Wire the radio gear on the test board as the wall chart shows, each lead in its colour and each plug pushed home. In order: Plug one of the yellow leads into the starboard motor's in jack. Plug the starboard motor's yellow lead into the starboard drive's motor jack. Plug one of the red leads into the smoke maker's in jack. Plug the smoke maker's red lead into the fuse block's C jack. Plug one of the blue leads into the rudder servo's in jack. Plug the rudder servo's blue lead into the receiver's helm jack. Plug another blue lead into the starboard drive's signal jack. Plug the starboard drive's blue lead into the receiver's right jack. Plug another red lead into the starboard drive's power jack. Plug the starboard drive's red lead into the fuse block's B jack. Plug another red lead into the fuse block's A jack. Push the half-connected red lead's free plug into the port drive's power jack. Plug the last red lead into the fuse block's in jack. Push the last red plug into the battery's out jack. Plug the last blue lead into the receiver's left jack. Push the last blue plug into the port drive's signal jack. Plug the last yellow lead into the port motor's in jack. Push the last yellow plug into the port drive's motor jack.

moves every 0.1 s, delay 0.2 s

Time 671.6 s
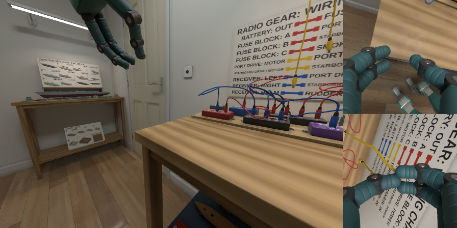C513 R610418357521582553520443580000t500492629i512503630m488503630e605426277 L476481318546582534579479443026t500522645i512479646m488479647e380436271 E500513

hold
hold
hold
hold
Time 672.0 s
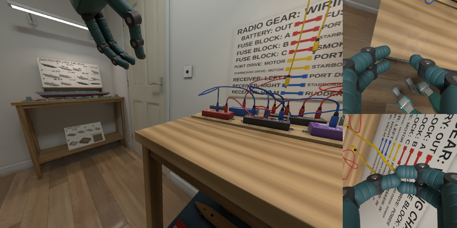C513 R610418357521582553520443580000t500492629i512503630m488503630e605426277 L476481318546582534579479443026t500522645i512479646m488479647e380436271 E500513

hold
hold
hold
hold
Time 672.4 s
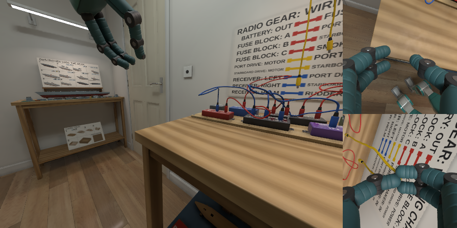C513 R610418357521582553520443580000t500492629i512503630m488503630e605426277 L476481318546582534579479443026t500522645i512479646m488479647e380436271 E500513

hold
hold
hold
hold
